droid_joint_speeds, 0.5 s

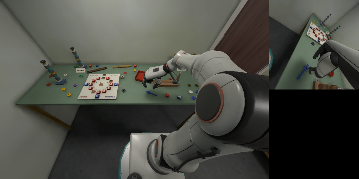R joints 14 -3 120 21 77 -135, 489 35 882, 11 -1 -99, 22 98 2, 25, tips 21 34 176, 22 99 178, 9 62 105, -14 57 94, -30 56 84. Torso joints 347. Base. Head 0 50. Camera 18 156 1410, 64 0 -77, 0 -100 0

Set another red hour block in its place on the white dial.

[0.49, 0.22, -0.17, -0.22, 0.35, -0.33, 0.82, 0.000, 0.000, 0.000, 0.000, 0.000, 0.000, 0.000, 0.000, 0.000, 0.000, 0.000, 0.000, 0.000, 0.000, 0.000, 0.000, 0.000, 0.000, 0.000, 0.00, 0.00]
